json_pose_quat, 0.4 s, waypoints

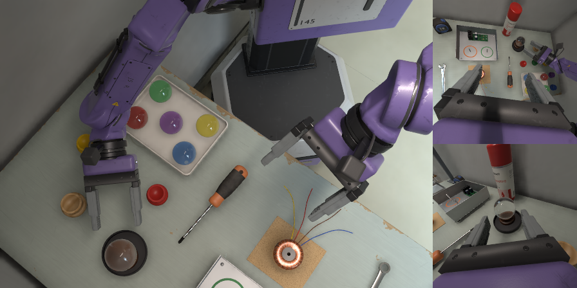R 497 -501 74, 94 -3 -35, -4 -100 0, 68. L 521 -198 300, 24 -60 -76, -84 -52 14, 94. Camera 657 -332 971, -30 4 -95, 14 99 0
{"right": {"position": [0.497, -0.501, 0.074], "rotation": [0.010, 0.821, -0.015, 0.571], "gripper": 0.068}, "left": {"position": [0.521, -0.198, 0.300], "rotation": [0.222, 0.833, -0.434, 0.263], "gripper": 0.094}}

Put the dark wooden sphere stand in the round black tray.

{"right": {"position": [0.475, -0.501, 0.122], "rotation": [0.010, 0.821, -0.014, 0.571], "gripper": 0.094}}
